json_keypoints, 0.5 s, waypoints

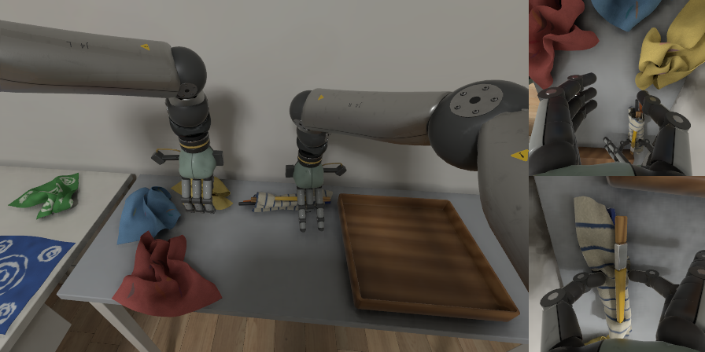R 654 -59 16, 0 0 -100, -99 -17 0, 29, tips 0 -24 128, 23 103 129, 0 23 131, -23 102 130. L 566 188 107, 0 0 -100, 100 2 0, 60, tips 0 40 145, 23 -37 147, 0 -38 146, -23 -38 147. Base. Camera 139 8 552, 75 7 -66, 9 -100 0
{"right": {"points": [654.3, -58.4, 136.0, 678.3, -54.7, 16.0, 629.8, -63.0, 16.1], "thumb": [0.0, -24.1, 127.8], "index": [23.0, 103.2, 128.7], "middle": [0.0, 22.9, 130.7], "ring": [-23.0, 101.7, 130.0]}, "left": {"points": [565.5, 187.3, 227.0, 605.5, 188.8, 107.0, 525.7, 186.9, 106.9], "thumb": [0.0, 39.7, 145.1], "index": [23.0, -37.4, 146.8], "middle": [0.0, -37.8, 146.5], "ring": [-23.0, -37.8, 146.6]}, "base": [0.0, 0.0, 0.000]}

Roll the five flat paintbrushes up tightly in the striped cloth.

{"right": {"points": [654.2, -58.4, 134.5, 678.2, -54.8, 14.3, 628.7, -62.7, 14.7], "thumb": [0.0, -24.5, 129.0], "index": [23.0, 103.3, 128.9], "middle": [0.0, 22.8, 130.5], "ring": [-23.0, 103.3, 129.3]}, "left": {"points": [565.8, 187.4, 226.8, 605.9, 189.0, 106.8, 525.8, 187.1, 106.8], "thumb": [0.0, 39.4, 145.0], "index": [23.0, -38.2, 146.8], "middle": [0.0, -38.4, 146.5], "ring": [-23.0, -38.1, 146.6]}, "base": [0.2, 0.0, 0.000]}
